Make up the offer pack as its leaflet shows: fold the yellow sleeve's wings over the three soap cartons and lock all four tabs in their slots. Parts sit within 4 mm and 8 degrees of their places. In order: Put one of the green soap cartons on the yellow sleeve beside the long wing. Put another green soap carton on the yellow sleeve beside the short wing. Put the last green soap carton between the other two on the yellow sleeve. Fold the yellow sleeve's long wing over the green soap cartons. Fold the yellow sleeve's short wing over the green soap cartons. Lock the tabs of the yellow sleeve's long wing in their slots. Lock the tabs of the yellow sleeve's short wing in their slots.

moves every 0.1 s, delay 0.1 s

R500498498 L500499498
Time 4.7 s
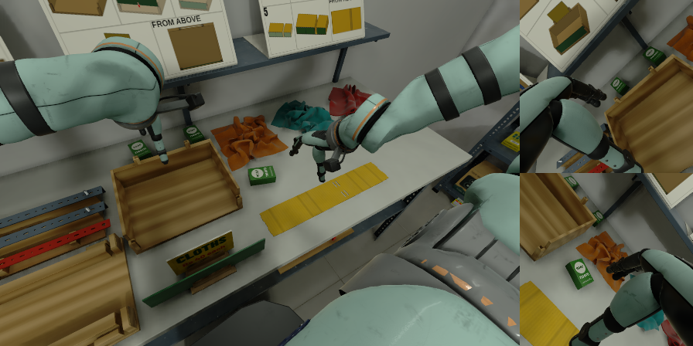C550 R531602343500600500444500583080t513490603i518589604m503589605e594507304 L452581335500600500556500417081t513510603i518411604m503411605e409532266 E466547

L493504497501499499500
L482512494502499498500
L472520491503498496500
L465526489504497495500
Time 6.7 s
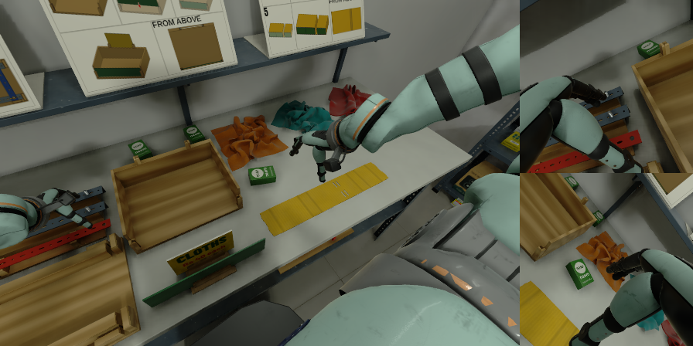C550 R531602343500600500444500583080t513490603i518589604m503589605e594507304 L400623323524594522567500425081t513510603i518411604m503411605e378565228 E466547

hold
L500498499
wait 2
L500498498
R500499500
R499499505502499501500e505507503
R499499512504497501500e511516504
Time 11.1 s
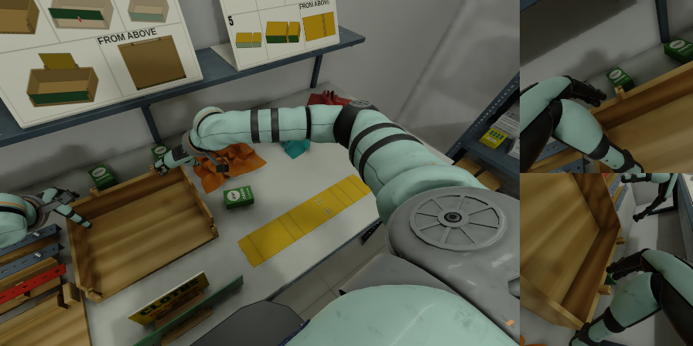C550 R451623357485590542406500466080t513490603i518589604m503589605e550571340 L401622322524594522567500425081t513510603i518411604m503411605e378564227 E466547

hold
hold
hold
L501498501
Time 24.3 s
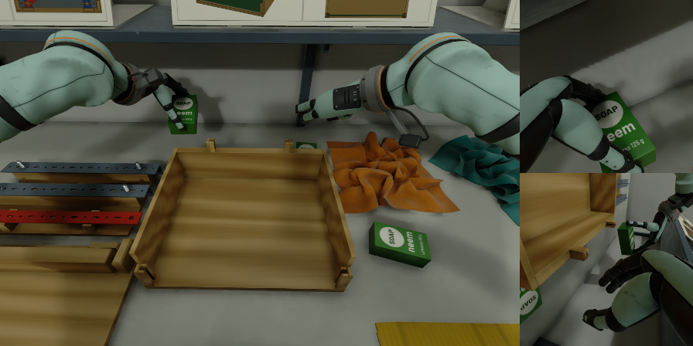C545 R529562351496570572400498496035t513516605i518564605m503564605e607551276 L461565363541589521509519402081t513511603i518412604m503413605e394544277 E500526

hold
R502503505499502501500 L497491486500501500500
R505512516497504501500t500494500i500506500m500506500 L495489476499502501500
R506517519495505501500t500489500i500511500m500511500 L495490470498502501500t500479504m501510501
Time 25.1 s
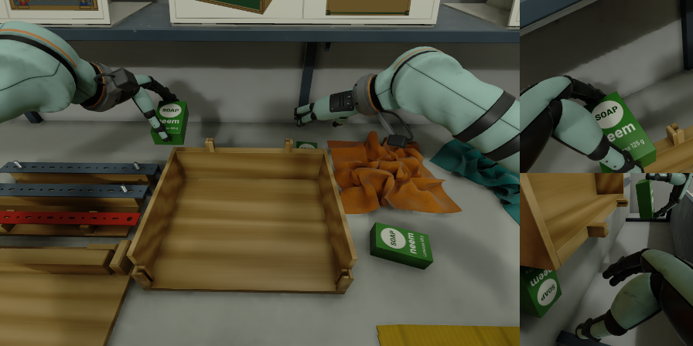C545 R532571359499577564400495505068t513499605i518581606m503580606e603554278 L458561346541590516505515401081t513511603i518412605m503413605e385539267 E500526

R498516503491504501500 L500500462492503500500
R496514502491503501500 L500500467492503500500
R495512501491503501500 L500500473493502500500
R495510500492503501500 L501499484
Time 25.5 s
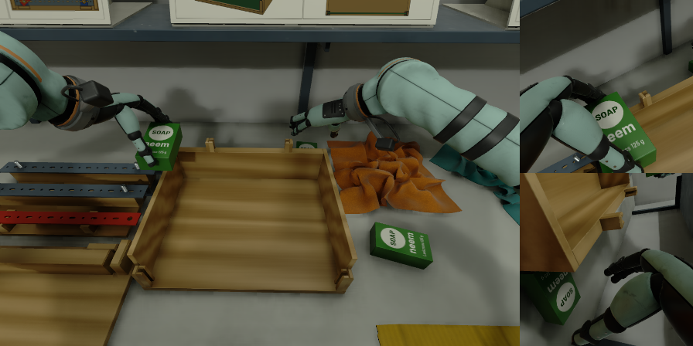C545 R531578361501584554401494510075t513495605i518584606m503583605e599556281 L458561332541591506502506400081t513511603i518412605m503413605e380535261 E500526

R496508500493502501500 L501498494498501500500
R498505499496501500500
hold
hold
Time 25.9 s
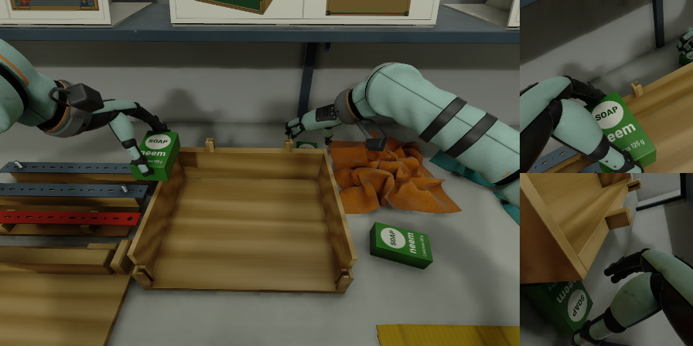C545 R529584361501590543401495514075t513495605i518584606m503583605e595556283 L458562326541591500500500400081t513511603i518412605m503413605e380534259 E500526

hold
R501505500496500501500 L500498499
R502511502492500501500
R501514502491500500500
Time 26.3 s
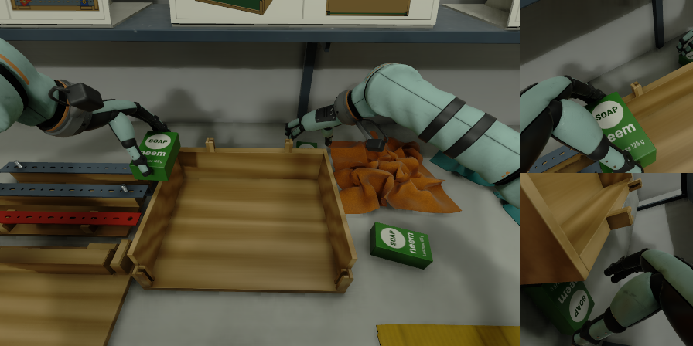C545 R529585361501591541401495515075t513495605i518584606m503583605e595557284 L458562326541591500500500400081t513511603i518412605m503413605e379534259 E500526

R501513501491500500500
R501512499491500501500
R500512499492500501500
R501511500493500500500
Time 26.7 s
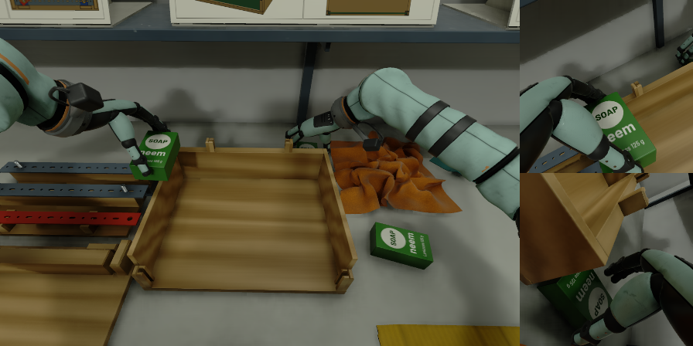C545 R530592361500596528401496515075t513495605i518584606m503584605e590558286 L458562326541591500500500400081t513511603i518412605m503413605e380534259 E500526

R501509500494500500500
R500504499 Li499511503
R500500498499500500500
hold
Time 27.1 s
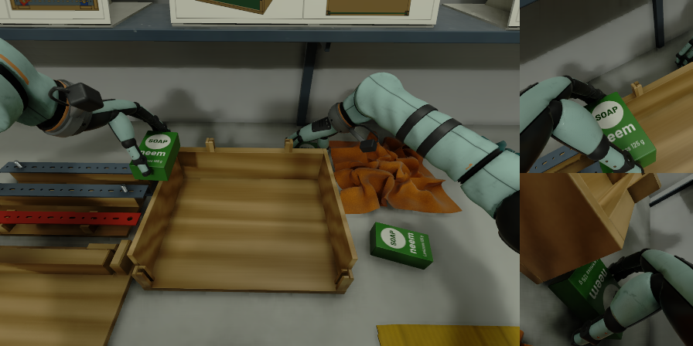C545 R530596362499598519401496515075t513495605i518584606m503584605e586559287 L458562326541591500500500400081t513511603i518412605m503413605e380534259 E500526

hold
Rt500502500i500498500m500498500
Rt500507500i500492500m500492500
Rt500511500i500489500m500488500
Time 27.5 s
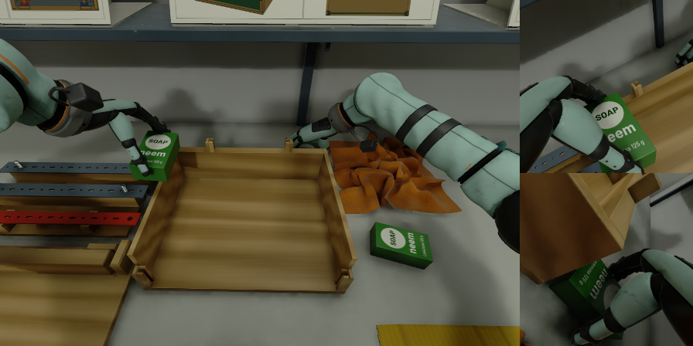C545 R530596362500598519401497515073t513497605i518582606m503582605e586559287 L458562326541591500500500400081t513511603i518412605m503413605e380534259 E500526

Rt500510500i500490500m500488500
Rt500509500i500490500m500488500
Rt500509500i500492500m500495500
Rt500497500i500497500m500502500
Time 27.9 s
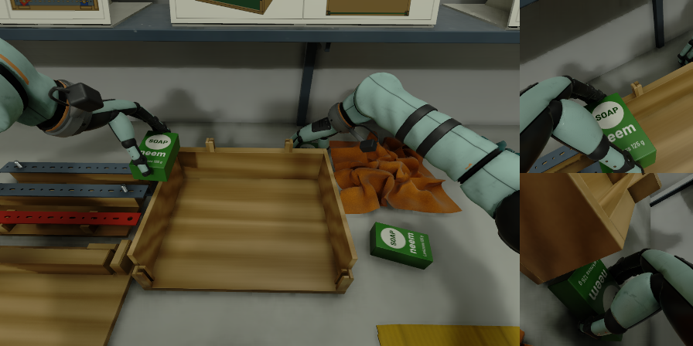C545 R530596362500598519401497515049t513507605i518569606m503569606e586559287 L458562326541591500500500400081t513511603i518412605m503413605e380534259 E500526

Rt500502499i500499499m500498499
Rt500509499i500495499m500495499
Rt501518498i499491499m500493499
R501497499i499490499
R504490502503500500500t501519498i500488499m500491499
R508483504507500500500
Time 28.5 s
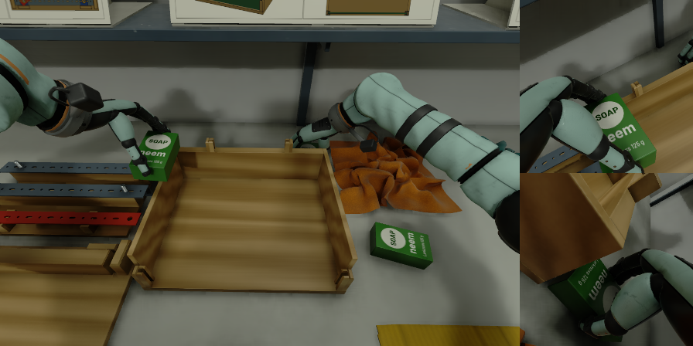C545 R530596362500598519401497515047t513508604i517568605m503568605e586559287 L458562326541591500500500400081t513511603i518412605m503413605e380534259 E500526

R509483503510499500500
R509485501513499500500
R509485500515499500500
R509485499515499500500e517500491
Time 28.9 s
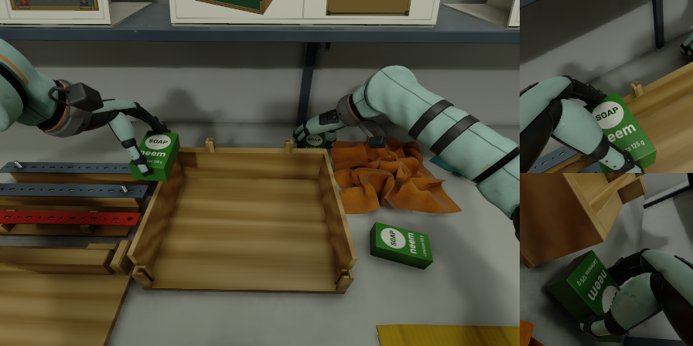C545 R533590364500594533401495514047t513508605i518567606m503567606e591559285 L458562326541591500500500400081t513511603i518412605m503413605e380534259 E500526

R510483499515499499500
R510481499515499499500
R510476497515498499500
R510470495514498499500
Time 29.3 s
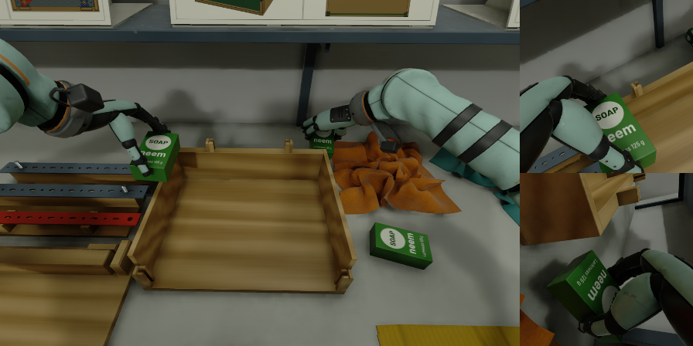C545 R538583365500584554401494511047t513508605i518567606m503567606e599558280 L458562326541591500500500400081t513511603i518412605m503413605e379534259 E500526

R508465490511498499500
R504462484508498499500
R499464477502498499500
R495469471496498499500
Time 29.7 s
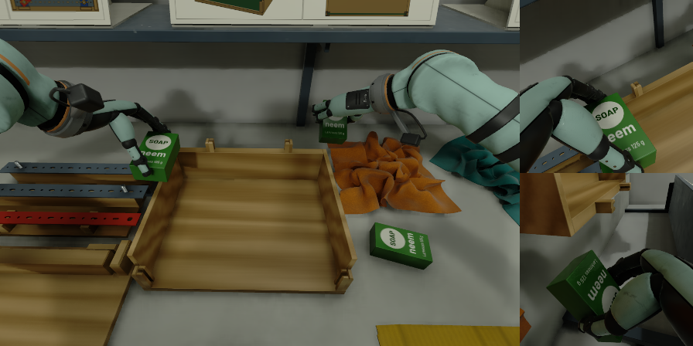C545 R541569362500574568400494507047t513508605i518567606m503567606e606554276 L458562326541591500500500400081t513511603i518412605m503413605e379534259 E500526

R494479465491497499500
R494488462488497500500
R494494464486498500500
R495499468484498500500
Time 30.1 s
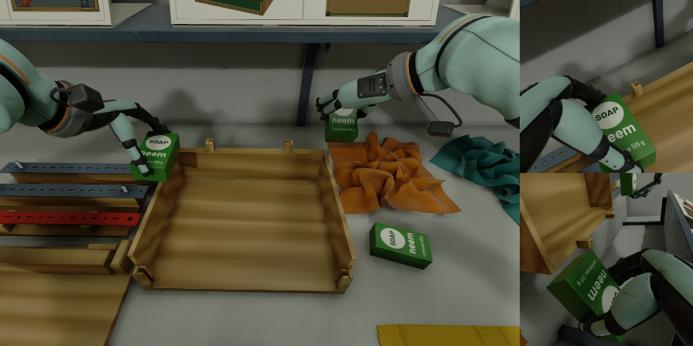C545 R538560347499580560400495504046t513508605i518567606m503567606e610547273 L458562326541591500500500400081t513511603i518412605m503413605e380535259 E500526

R495501471484498500500 Li499510503m501510501
R495502473484498500500
R494503475484498500500
R494503476484498500500
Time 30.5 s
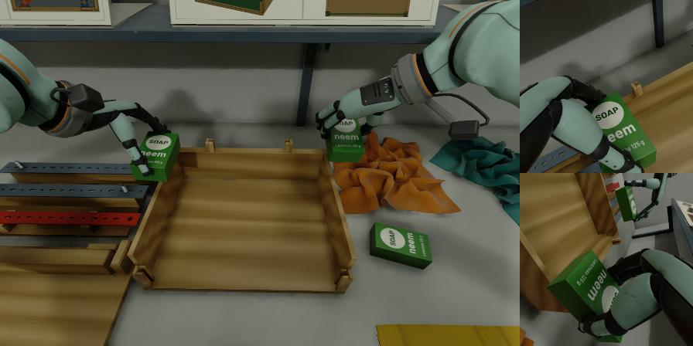C545 R536561334497591541400496502046t513508605i518567606m503567606e611543271 L458562326541591500500500400081t513511603i518412604m503413605e379535259 E500526

R495502479485498500500
R496501483488499500500
R497500490493499500500
hold
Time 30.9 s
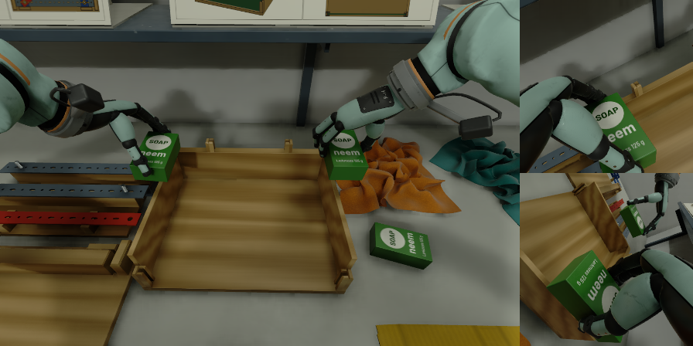C545 R534563325497598521400496501046t513508605i518567606m503567606e611541272 L458562326541591500500500400081t513511603i518412604m503413605e379535259 E500526

R500499498
Rt500520497i499489498m501492498
hold
B498496500
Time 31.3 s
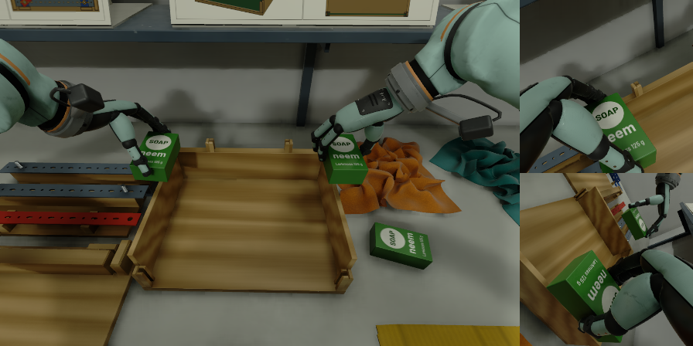C545 R533563324496598519400496500046t513508605i518567605m503567606e610541272 L458562326541591500500500400081t513511603i518412604m503413605e379535259 E500526

B493490499
B488483499
B484476499
B479470499
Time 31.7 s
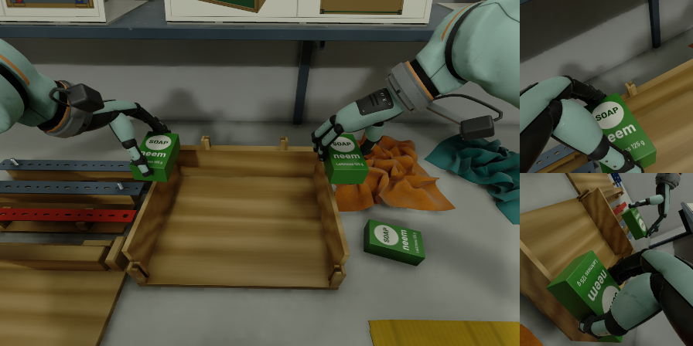C545 R534563324497598519400497500046t513508605i518567605m504567605e612541271 L458562326541591500500500400081t513511603i518412604m503413605e381534258 E500526

B475464498
B472458498
B469454498
B466450498
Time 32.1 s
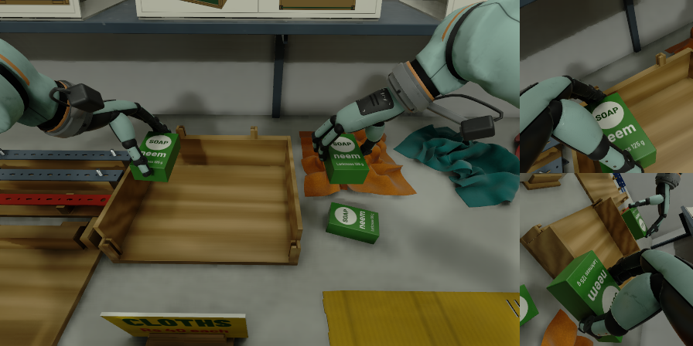C545 R534563324497598519400497500046t513508605i518567605m504567605e611541272 L458562326541591500500500400081t513511603i518412604m503413605e380534259 E500526

B463447497
B461444497
B461443497
B461443497
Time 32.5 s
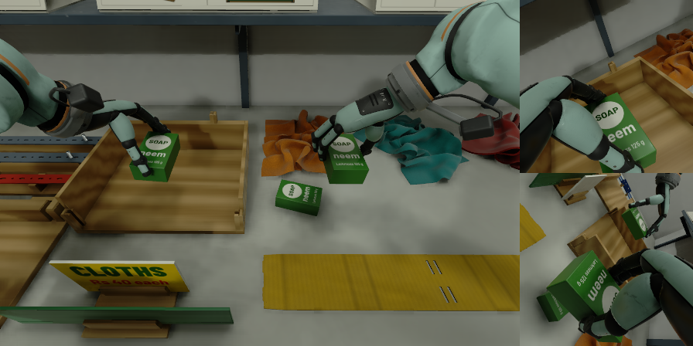C545 R533563324497598519400496500046t513508605i518567605m504567605e611541272 L458562326541591500500500400081t513511603i518412604m503413605e380534259 E500526

B461442497
B461443498
B463446498
B465449497
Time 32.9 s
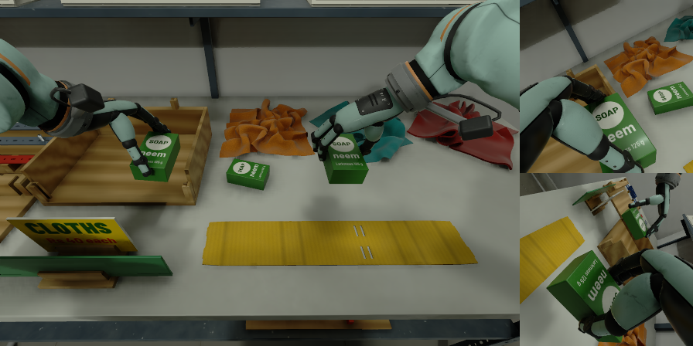C545 R533563324496598519400496500046t513508605i518567605m504567605e610541272 L458562326541591500500500400081t513511603i518412604m503413605e379535259 E500526

B468453497
B471458498
B475463499
B479469499
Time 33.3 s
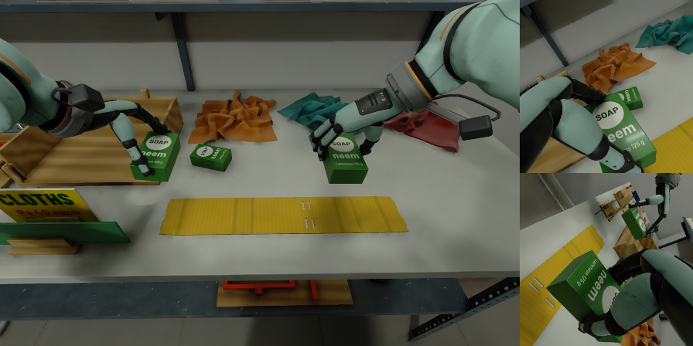C545 R533563325496598519400496500046t513508605i518567605m504567605e610542273 L458562327541591500500500400081t513511603i518412604m503413605e379535260 E500526

B483475498
B487481499
B492488500
hold
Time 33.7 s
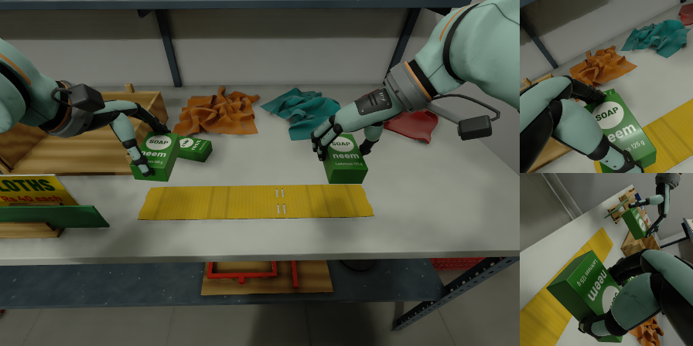C545 R533563325496598519400496500046t513508605i518567605m504567605e609542273 L458562327541591500500500400081t513511603i518412604m503413605e379535260 E500526

hold
hold
hold
hold
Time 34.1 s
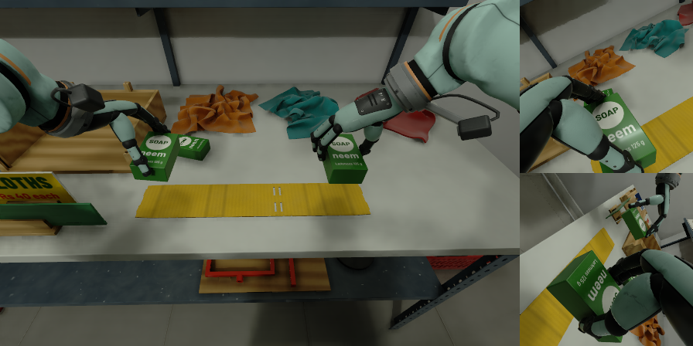C545 R533563324497598519400496500046t513508605i518567605m504567605e611541272 L458562326541591500500500400081t513511603i518412604m503413605e380535259 E500526

hold
hold
hold
R494507502 L512507501500500499500
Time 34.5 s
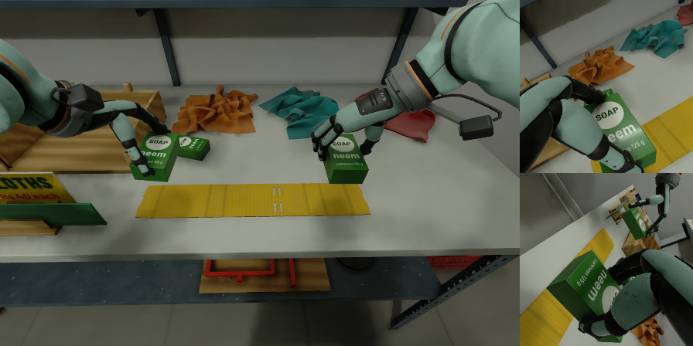C545 R533563324496598519400496500046t513508605i518567605m504567605e610541272 L458562326541591500500500400081t513511603i518412604m503413605e379535259 E500526

R488516505 L525515503500500497500
R484523509500499500500 L534522505500499496500
R481527510 L540526506500499496500
R480529510500499500500 L542527506500499496500
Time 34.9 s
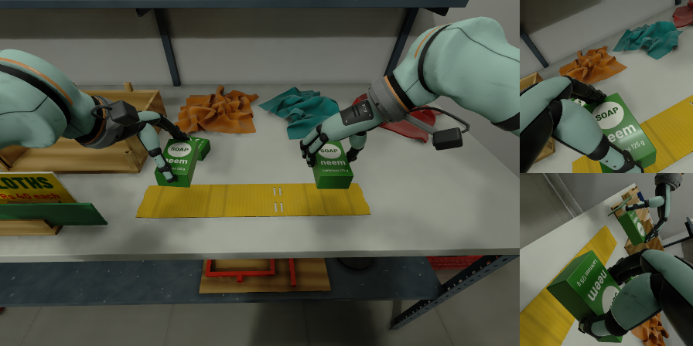C545 R529570327496598519400497499046t513508605i518567605m504567605e607545276 L467569328544590500501500400081t513511603i518412605m503413606e384539266 E500526

R480528510501499500500 L541526505500499495500
R483523508 L535522503500499496500
R487516505 L527516502500499497500
R493507502 L514507501
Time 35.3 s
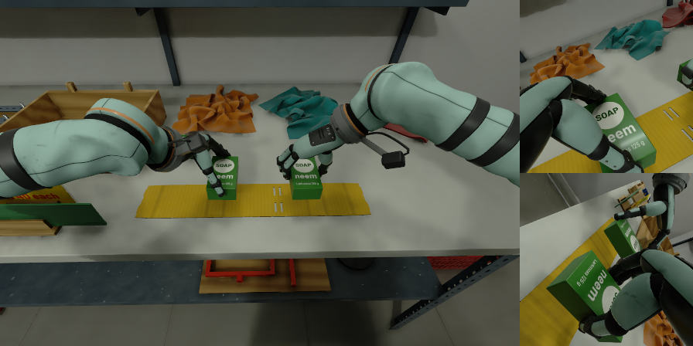C545 R521583332497598518400497498046t513508604i518567605m504567605e600553280 L485580330550587500502499400081t513511603i518412605m503414606e394548277 E500526

L504501499
hold
hold
hold
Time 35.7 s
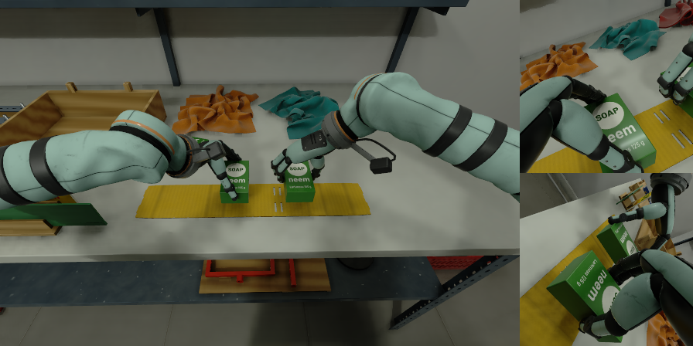C545 R519585333496598519400497498046t513508604i518567605m504567605e599554281 L489583331551586500502499400081t513511603i518412605m503414606e397550279 E500526

hold
hold
R500498499 L499498500t501479504i499509502m501511501
hold
L500498499
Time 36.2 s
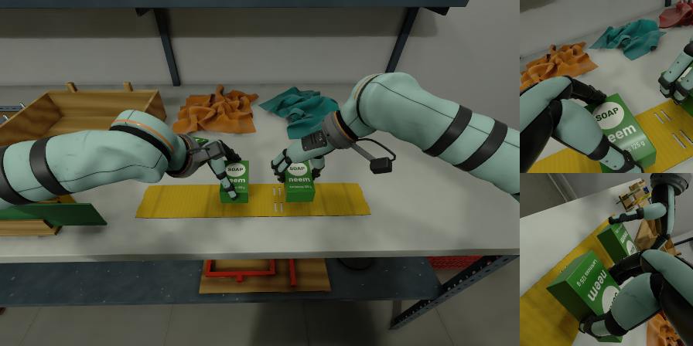C545 R519585333496598519400497498046t513508604i518567605m504567605e599554281 L488583331551586500502499400081t513511603i518412605m503414606e397551279 E500526

hold
hold
R499506498 L500506498501501499500
R498514498 L500514498501501498500
R498517498 L500518498500500498500
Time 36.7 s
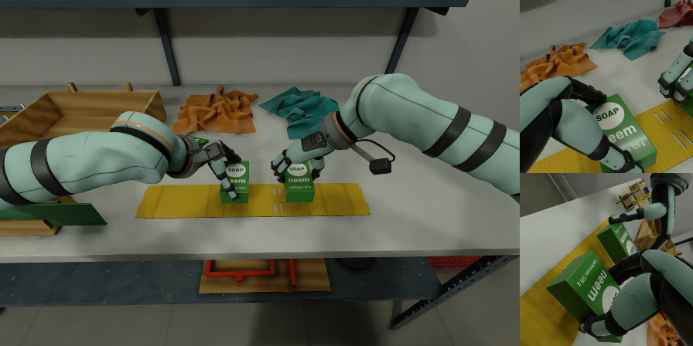C545 R519585333496598519400497498046t513508604i518567605m504567605e599555281 L488583331551586500502499400081t513511603i518412605m503414606e397552279 E500526

R499517499 L500517499
R500514499 L500513499
R501508498 L500508499
R500503498 L500503498
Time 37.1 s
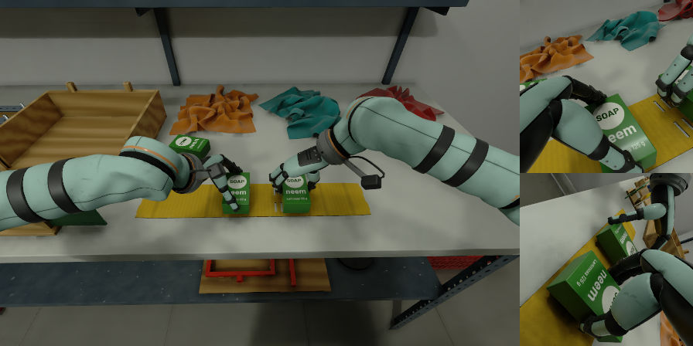C545 R518594333496598519400497498046t513508604i518567605m504567605e598560281 L489592331553585500502499400081t513511603i518412605m503414606e397557278 E500526

L500500498
R500498499
hold
Rt501515499i500492499m499494498 Lt500484504i499506502m501507501
Rt500505500i500497500m500498500 L501498499t500495502i500502501m500502501
R500496499t500499500i500501500m500501500 L501497499t500501500i500499500m500499500
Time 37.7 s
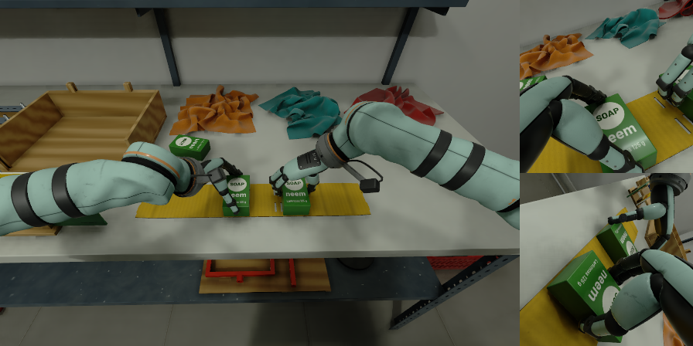C545 R518596333496598519400497498047t513508605i518567605m504567605e599560281 L488593331553585500502499400081t513512603i518412605m504414606e396558278 E500526

R500493499t500499500i500501500 L500493499i500498500m500499500
R500489498t500499500i500502500m500502500 L500489499t500502499i500498499m500498499
R500482498t500498500i500502500m500502500 L500486498i500497499m500498499
R502477499t500495500i500507500m500507500 L499484499t500505497i500493497m500493497
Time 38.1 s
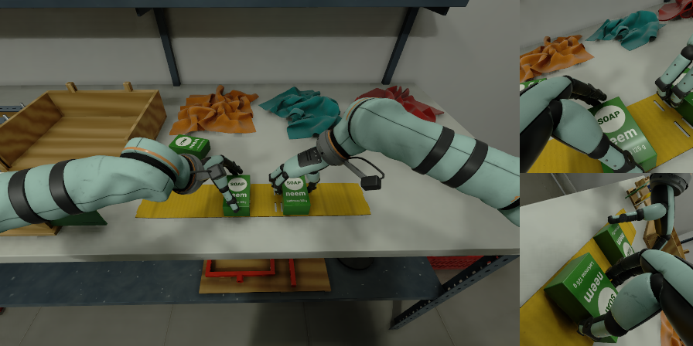C545 R518594333496598519400497498051t513505605i518569605m503569605e599559281 L489591331553585500502499400081t513513602i518411604m503412606e397557279 E500526

R511476497t500490500i500511500m500511500 L495486504499495501500t498507496i500491495m500490495
R519480496500501501500t500491500i500512500m500512500 L491491510497490503500t497505497i500493496m500491495
R519487496499507501500 L488493514496486504500t498503498i500493495
R515495497497513500500 L486493516496484504500t501501499i500494496
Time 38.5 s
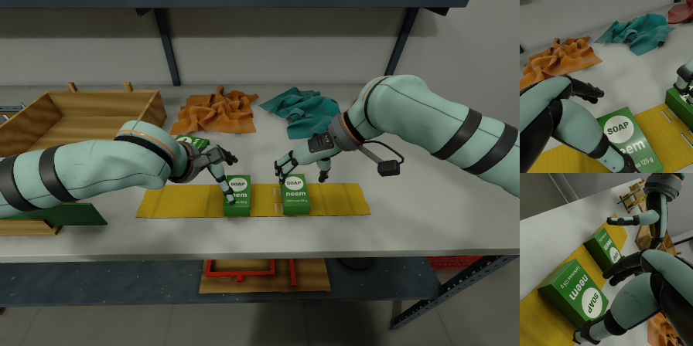C545 R523585332496598519400496499070t513496605i518580606m503580606e602554279 L487586334551586502509497400081t512520599i518405602m503403601e398553280 E500526

R510498497496517501500 L485493517497483504500t501501499m500499499
R507499498496518501500 L484494518497482505500t501501499
R507499498497518500500 L484494518496482505500
R508498498497518500500 L484494518496482505500
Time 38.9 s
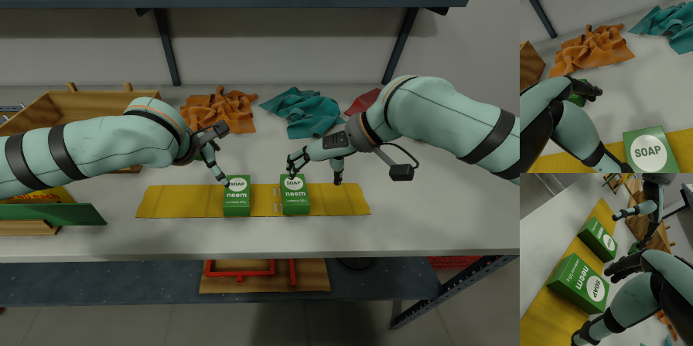C545 R528584331499599515403496523076t513495605i518583605m503583606e607552275 L480584342544589509534493406081t512521598i517402600m503401600e401548282 E500526

R507499498497518501500 L485495518497482505500
R507499498497518501500 L485496519498482505500
R508499498497518501500e504491496 L484496519498483505500
R507499498497518501500 L484495519497482505500
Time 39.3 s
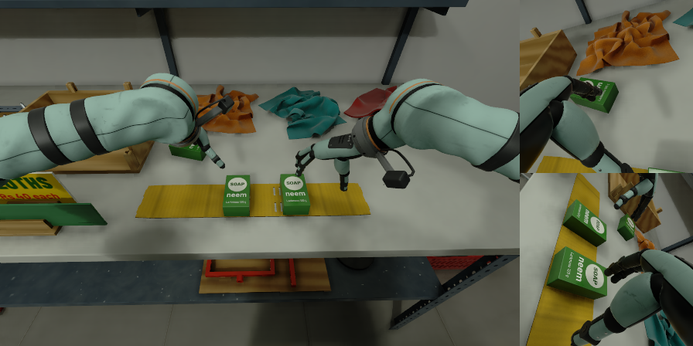C545 R531584330501599510413496549076t513494605i518583605m503583606e610548273 L473583351535593515559491419081t512521598i517402600m503400599e407544286 E500526

R507499498497518500500 L484495518497482505500
R508500498497518500500 L484496518498482506500
R507499498497518501500 L485496519498482505500
R507499498497518501500 L485496519498483505500
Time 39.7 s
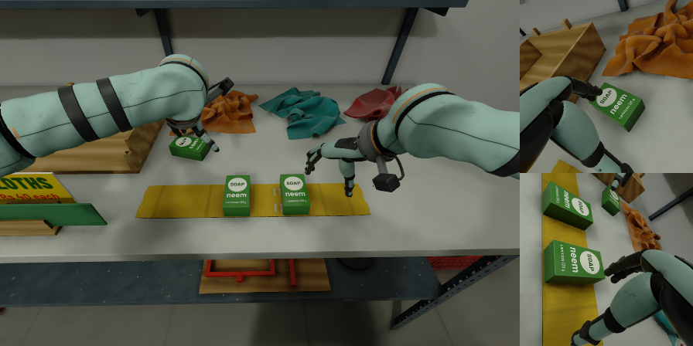C545 R535585330502600505430498571076t513494605i518583605m503583606e612545271 L465582360523596518579493439081t512521598i517402600m503400599e416541289 E500526

R507500498497518501500 L484496519499483505500
R507500498496518500500 L485496518499483505500
R507499498496518500500 L487497514499485504500
R507499498497517501500 L490497510500489503500
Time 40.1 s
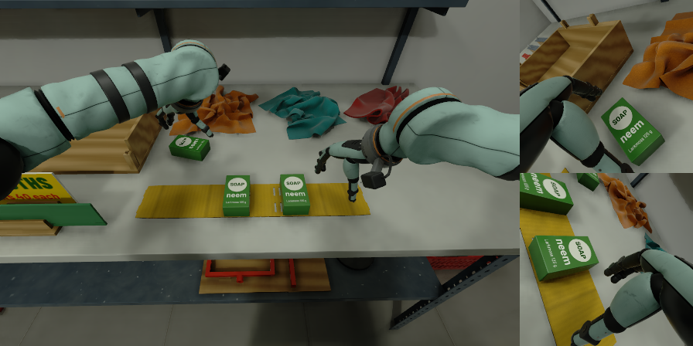C545 R538585329502600499452502588076t513494605i518583605m503583606e612542270 L458581369511597519592497462081t512521598i517402600m503400599e428540292 E500526

R504499498499511500500 L494497505501494502500
hold
R499498499500500500500
hold
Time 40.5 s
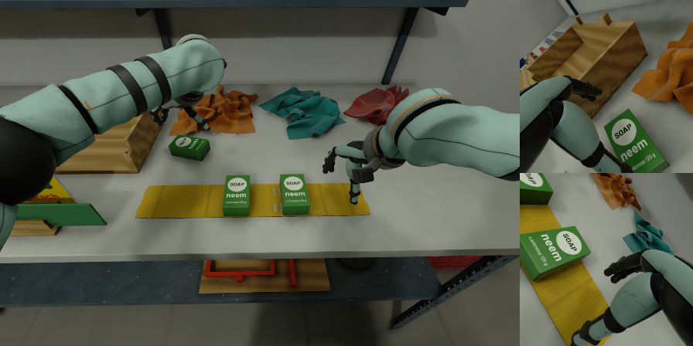C545 R540585329501600496467504594076t513494605i518583605m503583606e612541270 L455580372506598520596500472081t512521598i517402600m503400599e434540293 E500526

hold
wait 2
R499498498
L499499497
hold
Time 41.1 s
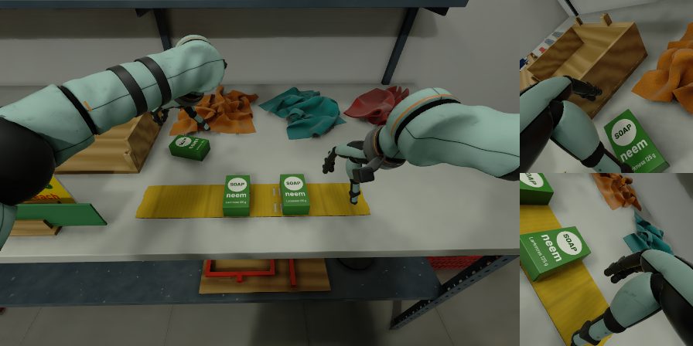C545 R540585329500600496467504594076t513494605i518583605m503583606e612541270 L455581372506598520596500471081t512521598i517402600m503400599e434540293 E500526

R499498499
L499498498
hold
R501499498499504500500 L499504498
R504499498498511500500 L500514497
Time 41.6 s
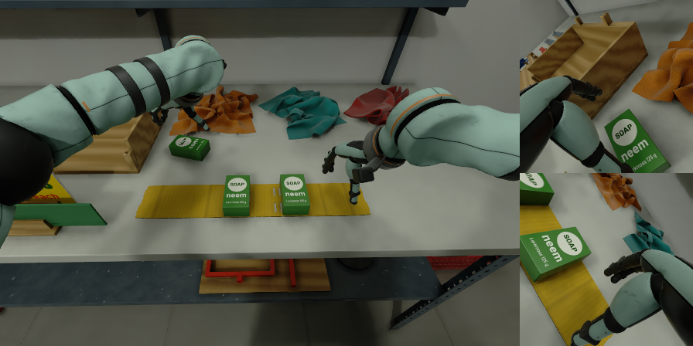C545 R540585329500600496468504595076t513494605i518583605m503583606e612541270 L455581372506598520596500471081t512521598i517402600m503400599e433540293 E500526

R507500498497516500500 L500520497499499500500
R508500498497518501500 L499521498
R507499499497519501500 L499520498
R507500498497519500500 L499517498
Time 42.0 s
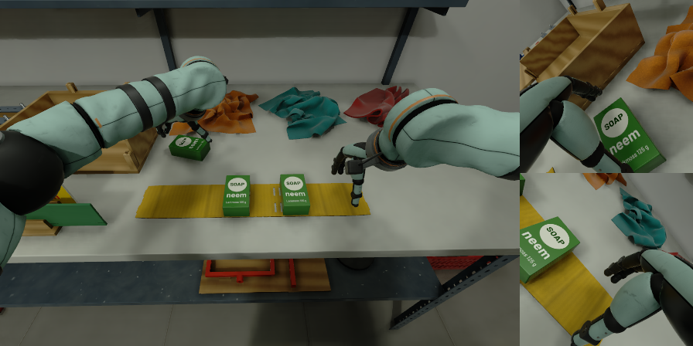C545 R543586328497600492491508599076t513494605i518583605m503583606e611539271 L455590372506598519596500472081t512521598i517402600m503400599e434544293 E500526

R505499498498514500500 L499511498
R502499498499506500500 L500504497
R500498499
L499498498
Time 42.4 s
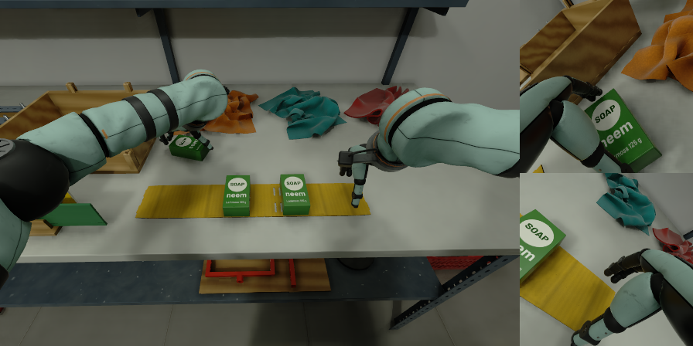C545 R545586328495599489508511599076t513494605i518583605m503583606e610538271 L455595372506598520596500472081t512521598i517402600m503400599e434547293 E500526

hold
Lt500494503i500513505m500506503
Lt500489506m500511506
Lt500489506i500510504m500512505
Lt501496503i500498500m500511503
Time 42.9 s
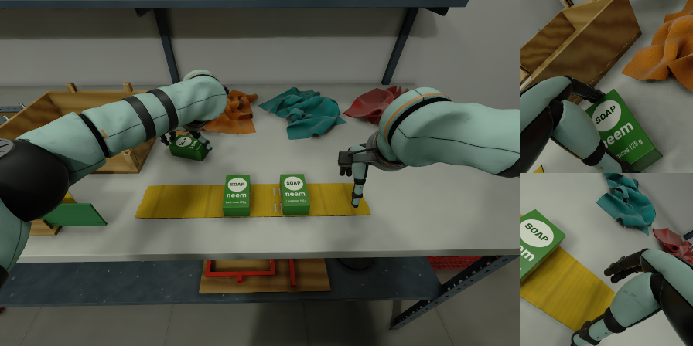C545 R545586328495599489507511599076t513494605i518583605m503583606e610538271 L455595372506598520596500472081t512517600i517413605m503406602e433547293 E500526

Lt501492503i500502501m500498499
Lt500489503i500506501m500496498
R501499499499504500500 L499497499i500507502m500498500
R505499498498512500500 L499494498t500487504i500509502m500502501
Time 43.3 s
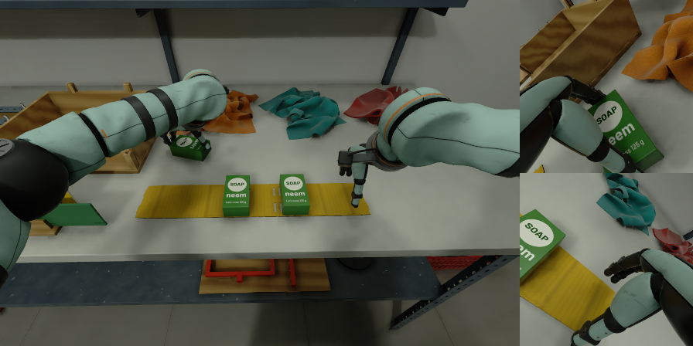C545 R545586328495599489507511599076t513494605i518583605m503583606e610538272 L455595372506598519596500472081t513514602i518413605m503410604e433547294 E500526

R507499498497517500500 L504488495t500488504i500511502
R507500497497518501500 L511481488t501486504i500514502m500504501e503488500
R507499497497518501500 L516479483500504500500t501484504i499514502
R508499498497518500500 L519481481500510500500
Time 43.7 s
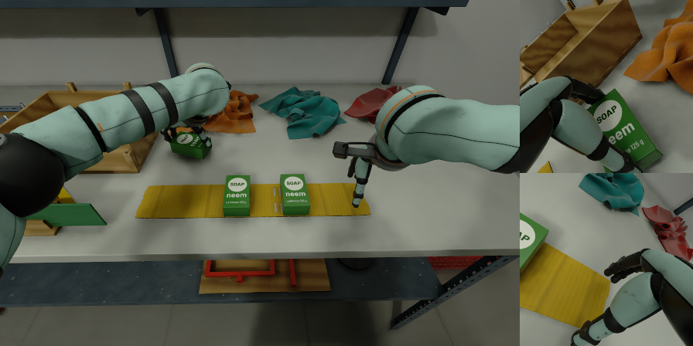C545 R547587327492599487529515595076t513494605i518583605m503583606e609536272 L458590370506598520596500472081t512512602i518415605m503413605e433544293 E500526

R508500498497518500500 L520486481500514500500t501482505i499514502m500503501
R507500498497518501500 L520489482500517500500
R507500498497518501500 L520490482499518500500t501480505i499516502m500504501
R508500498496518500500 L520490481499518500500
